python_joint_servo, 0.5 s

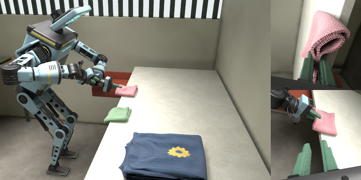R joints 147 88 -123 124 127 -38 -92, 456 -275 979, 39 75 -54, 81 0 58, 20. L joints 87 7 -97 93 -19 -87 7, 573 -51 831, 97 -4 -24, -24 1 -97, 10. Torso joints 385. Base. Camera 867 -1624 1540, -10 91 -41, 99 12 0
right.servo_j([2.557, 1.533, -2.146, 2.156, 2.211, -0.661, -1.599])
right.gripper.move(0.020)
left.servo_j([1.515, 0.115, -1.687, 1.631, -0.327, -1.515, 0.116])
left.gripper.move(0.010)
torso.move(0.385)
base.move(0.000, 0.000, 0.000)

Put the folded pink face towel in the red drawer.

left.servo_j([1.532, 0.315, -1.687, 1.804, -0.318, -1.485, 0.121])
left.gripper.move(0.000)
